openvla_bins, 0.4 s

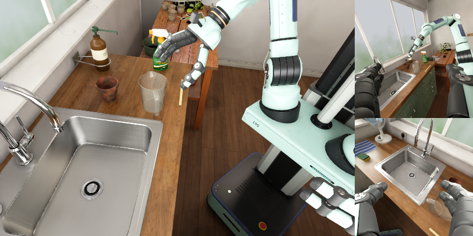R -12 -155 670, -68 69 25, -49 -68 54, 131, tips 0 -77 177, 15 76 178, -15 76 178. L 292 94 376, -54 -59 59, 83 -25 50, 152, tips 0 92 177, 15 -91 178, -15 -91 178. Camera 1615, 8 -68 -73

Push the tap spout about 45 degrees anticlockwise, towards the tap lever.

67 159 116 125 137 139 220 128 128 128 128 128 128 128 128 128 128 128 128 128 128 128 255 128 128 128 128 128 128 128 128 128
